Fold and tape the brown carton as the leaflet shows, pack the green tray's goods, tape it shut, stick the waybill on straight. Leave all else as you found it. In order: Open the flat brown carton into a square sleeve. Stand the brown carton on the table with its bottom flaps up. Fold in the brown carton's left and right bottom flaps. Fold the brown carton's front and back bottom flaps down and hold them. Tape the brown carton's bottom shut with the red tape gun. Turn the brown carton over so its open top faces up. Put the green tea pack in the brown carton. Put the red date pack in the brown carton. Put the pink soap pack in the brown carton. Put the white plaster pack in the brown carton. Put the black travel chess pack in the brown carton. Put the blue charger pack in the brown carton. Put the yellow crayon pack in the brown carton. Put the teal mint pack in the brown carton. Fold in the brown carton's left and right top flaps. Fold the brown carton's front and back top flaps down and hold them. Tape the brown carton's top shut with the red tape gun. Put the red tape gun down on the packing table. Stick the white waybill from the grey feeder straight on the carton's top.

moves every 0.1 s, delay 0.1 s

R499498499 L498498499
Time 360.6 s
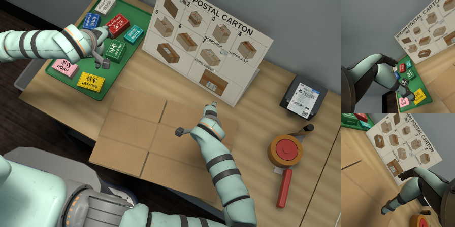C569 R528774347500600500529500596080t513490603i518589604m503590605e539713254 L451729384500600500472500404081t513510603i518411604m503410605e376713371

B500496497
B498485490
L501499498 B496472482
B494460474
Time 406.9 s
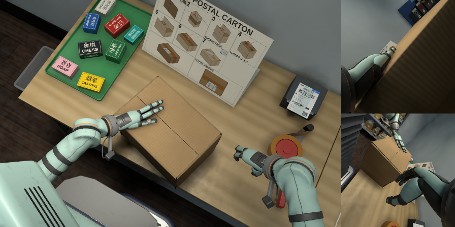C569 R554751309503600503433500575045t513510605i518568605m503568605e574709220 L478773345537590523424543451026t546413563i523379581m503370584e388758280

R529506518508513491500e499503499 Lm501506506
R535505520511515489500e499503498
R541503520513516487500e498505497 Li500506506m501507508
R546501519515516485500e497506497 Lm501508508
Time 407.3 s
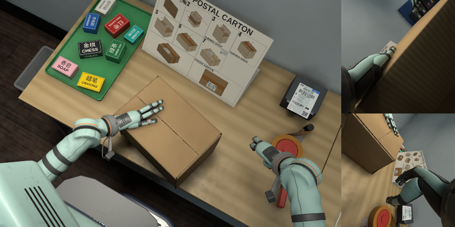C569 R569754317518597515450496587045t513510605i518568605m503568605e573711219 L478773345537590523424543451026t546413563i523379581m503370584e388758280

R549498518517514483500e497506497 Lt502502502
R549494516518512481500e496507497 Lt502502501i500507507
R548490513519510479500e496509497
R543487510519506477500e495509496 Lm502508508
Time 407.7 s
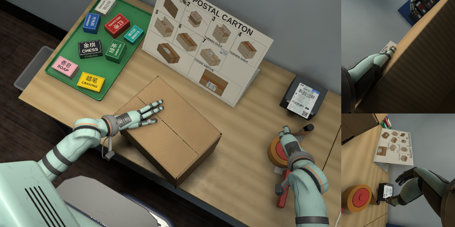C569 R591752325546583532466483592045t513510605i518568605m503568605e572713218 L478773346537590523424543452025t546413563i522379581m503371585e388758280

R536487507519501476500e495510497
R527487504517496476500e494511496 Lm501509509
R517491502513492476500e493512496 Lt503502501
R507497500510488477500 Lt501501501
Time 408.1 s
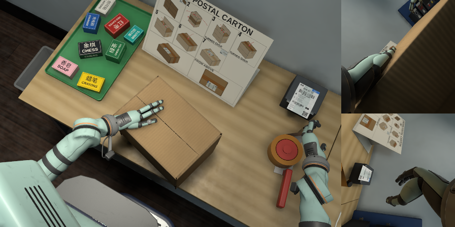C569 R607746328568552552457472586045t513510605i518568605m503568605e570717217 L478773346537590523424544452026t546413563i523379581m504371585e388758281

R498503499506483480500e494510498 Lm501509509
R491511497501480483500 Li499507507m501509510
R486520496497478486500e496508502
R485525494493477490500e495510504 Li499507508
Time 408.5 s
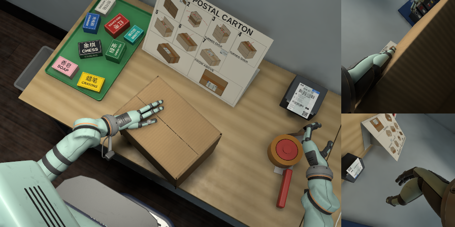C569 R605749328563528573429482568045t513510605i518568605m503568605e568720216 L478773346537590523424544452026t546413563i523379581m504370585e388758281

R484532490488477495500e497507506 Lm501509509
R485536486483479500500e499504508 Lm501510510
R487537482480482503500e499503509 Lt503501501i500507507
R490537477478485505500e500503510 Li500506506m501509509
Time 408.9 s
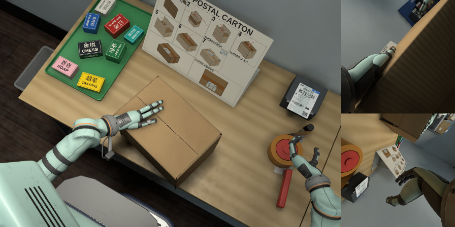C569 R598764322538541583410497543045t513510605i518568605m503568605e566723219 L478773346537590523424544452025t546413563i522379581m504371585e388758280

R493535474477488506500e500502510 Lt502501501
R495531473476491507500e500502510 Li500507507
R496526474477494507500e500501509 Lm501509509
R497522476480497506500e500501507
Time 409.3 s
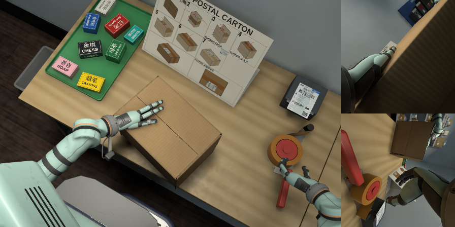C569 R595780310520570569404500528045t513510605i518568605m503568605e566725223 L478773346537590523424544452025t547413563i522379581m504371585e388758280

R498516479483498505500e500500506
R498511483486499504500e501500505
R499507489490499503500e500500504 Lm501510509
R499503494 Lt500501500
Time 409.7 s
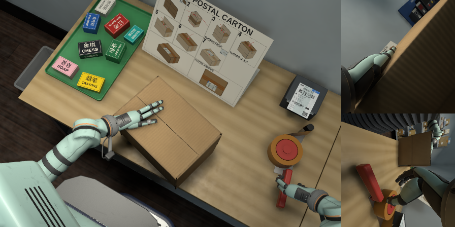C569 R594788300513585551403500526045t513510605i518568605m503568605e566725225 L478773346537590523424544452025t547413563i522379581m504371585e388758280

R499500499498500500500 Li500508507
hold
Lt503501501m501511510
Lt505502500
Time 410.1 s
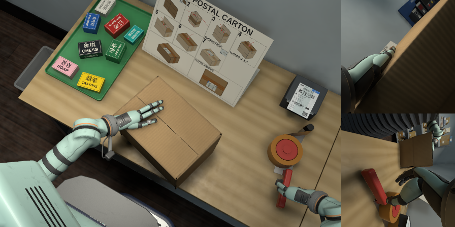C569 R594789299513587548403500525045t513510605i518568605m503568605e566725225 L478773346537590523424544452025t547413562i523380581m504371585e388758281

R500502500 Lt504501501i499507507m501510510
R499515500 Lt500501501
R499526500500501500500 Lt500501501
R499526501 Lm501511511
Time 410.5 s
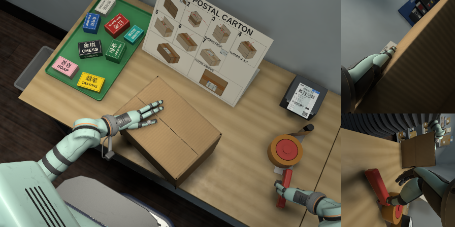C569 R594795299513587549403500526045t513510605i518568605m503568605e565727229 L478773346537590523424544452025t547413562i522380581m504371585e388758281

R499522501 Lt500501501i499507508
R499518501 Lt499500501
R499515500
Lt499500501i499508508m500511511
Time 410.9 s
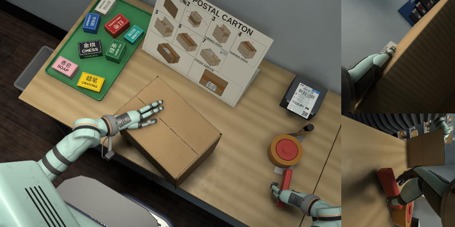C569 R594804299513586549403500526045t513510605i518568605m503568605e562730236 L478773346537590523424544452025t547413562i522379581m504371585e388758281

R500501500 Lt498500501
hold
R499499501 Lt499500501
Rt500503500i500497500m500497500 Lt499500501m501511510
Rt500509500i500491500m500491500 Lt500501501i500507508m502511510
Rt500512500i500488500m500488500 Lt498500501
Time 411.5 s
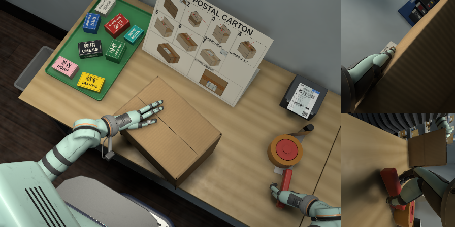C569 R594805299513587548403500526043t513511605i518567605m503566605e562730236 L478773345538590523424544452025t546413562i522380582m503371586e388758280

Rt500512500i500487500m500488500 Li501507507
Rt500511500i500487500m500488500 Lt497500501i500511510
Rt500511500i500494500m500495500 Li501507507
Rt500501499i500497499m500500499 Li501507506
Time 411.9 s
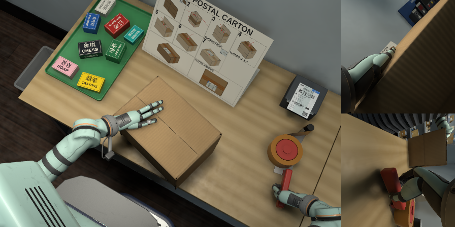C569 R594805299513587548403500526018t513522605i518553606m503553606e562730236 L478773345538590523424544452024t545413562i522381583m503372586e388758280

Rt501512496i500492497m500497498 L498509502t497500501i501506505
Rt502521492i499485494m500493497 Lt498500501i501506505m502509509
Rt503527488i499482492m500491496 Li501506505
Rt503526489 Li501506504
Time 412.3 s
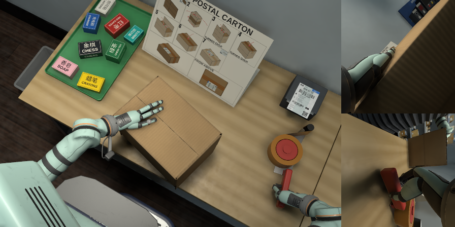C569 R594805299513587548403500526017t513524605i518553606m503553605e562730236 L478773346538590523424545452024t544413562i522381583m503372587e388758281

Rt503527489i499481492m501491496
Rm501491497 Li501506504m502509509
Lm502509509
Li500507505
